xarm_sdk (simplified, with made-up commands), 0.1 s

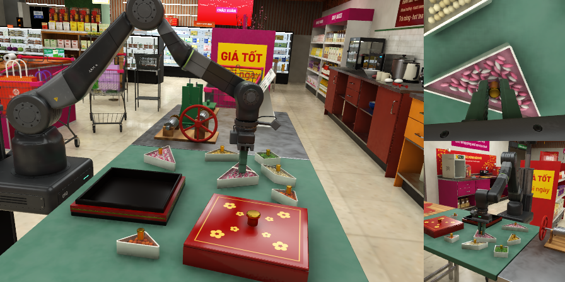R 677 62 864, 0 0 -100, 9 -100 0, 14. Base. Camera 671 -900 1238, -9 95 -29, 99 11 5
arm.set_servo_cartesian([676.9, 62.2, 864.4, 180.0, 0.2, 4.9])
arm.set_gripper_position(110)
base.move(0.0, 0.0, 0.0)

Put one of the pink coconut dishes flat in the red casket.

arm.set_servo_cartesian([675.3, 61.4, 871.4, 180.0, 0.2, 4.9])
arm.set_gripper_position(0)
